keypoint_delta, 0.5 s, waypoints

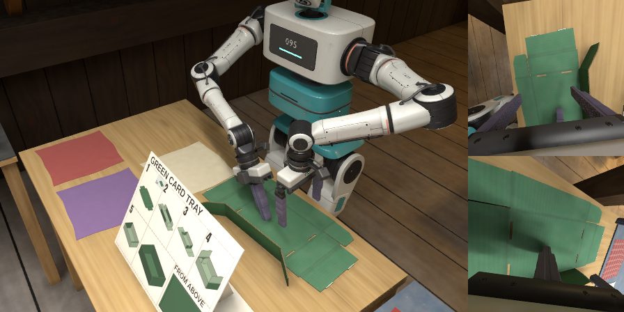R 96 904 924, 30 87 -38, 57 -49 -66, 0. L 183 817 861, 9 99 7, -76 11 -64, 128. Base. Camera 920, 0 59 81, 100 0 0

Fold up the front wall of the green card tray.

R537521495500502506505497500 L549528530483489488485513489
